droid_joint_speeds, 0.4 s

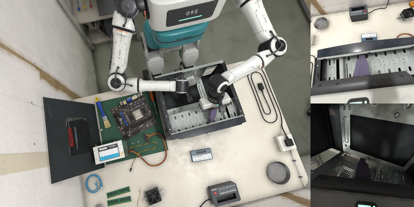R joints 55 27 -83 104 -97 77 68, 283 -6 757, -35 29 -89, 1 -95 -31, 0. L joints 74 19 -81 95 -132 87 75, 557 38 884, 47 0 -88, 1 -100 0, 0. Torso joints 346. Base. Camera 609 -260 1802, -22 5 -97, 25 97 -1

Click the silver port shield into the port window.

[0.01, 0.00, 0.01, 0.02, 0.01, 0.01, 0.02, 1.00, 0.00, 0.00, 0.00, 0.00, 0.00, 0.00, 0.00, 1.00, 0.000, 0.000, 0.000, 0.000]
